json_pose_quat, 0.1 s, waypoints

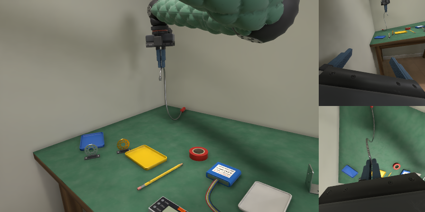R 800 -613 1083, 0 -1 -100, -44 -90 1, 5. L 408 172 909, 69 -72 -7, -68 -60 -43, 110. Camera -65 -431 1171, 94 -18 -29, -20 -98 -5
{"right": {"position": [0.800, -0.613, 1.083], "rotation": [0.006, 0.975, -0.224, 0.003], "gripper": 0.005}, "left": {"position": [0.408, 0.172, 0.909], "rotation": [0.124, 0.593, -0.430, 0.670], "gripper": 0.110}}

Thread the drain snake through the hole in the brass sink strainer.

{"right": {"position": [0.784, -0.563, 1.029], "rotation": [-0.006, 0.976, -0.213, -0.047], "gripper": 0.000}, "left": {"rotation": [0.124, 0.592, -0.429, 0.670]}}
